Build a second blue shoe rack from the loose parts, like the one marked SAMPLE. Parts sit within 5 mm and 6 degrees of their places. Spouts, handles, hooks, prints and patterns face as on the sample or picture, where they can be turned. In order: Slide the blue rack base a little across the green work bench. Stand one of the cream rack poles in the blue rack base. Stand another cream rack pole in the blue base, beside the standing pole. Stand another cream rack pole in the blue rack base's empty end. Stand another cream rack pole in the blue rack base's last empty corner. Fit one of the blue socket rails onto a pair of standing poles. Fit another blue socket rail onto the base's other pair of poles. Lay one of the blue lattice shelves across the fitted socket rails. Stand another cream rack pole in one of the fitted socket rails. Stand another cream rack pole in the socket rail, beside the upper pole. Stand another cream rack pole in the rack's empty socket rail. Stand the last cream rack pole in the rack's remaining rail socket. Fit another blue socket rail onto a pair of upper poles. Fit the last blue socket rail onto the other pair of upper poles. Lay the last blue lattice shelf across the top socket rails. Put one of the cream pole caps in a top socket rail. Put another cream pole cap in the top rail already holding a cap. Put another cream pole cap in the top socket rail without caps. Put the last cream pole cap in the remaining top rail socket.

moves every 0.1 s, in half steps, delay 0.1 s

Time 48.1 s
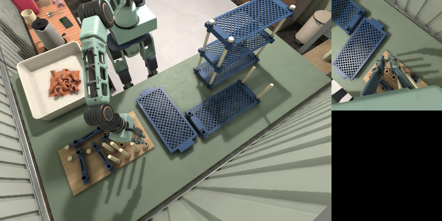C565 R472679299534594497494500400015e438593386

R593484525502514500500
R598492526500514500500
R598494526500514500500
R599496524500516500500
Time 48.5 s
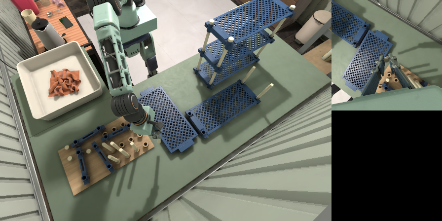C565 R494675305533594494483500401015e447585390

R599498524500516498500
R598496526500514498500
R597496524500514500500
R599496524500516500500
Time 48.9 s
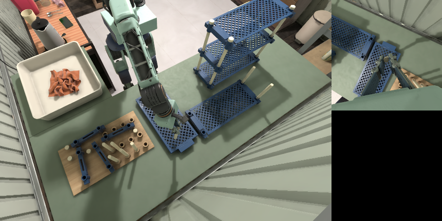C565 R516674310533594490471500404015e459581393

R600496526500516500500
R600496526498514500500
R597498524498514500500
R595506525500514498500
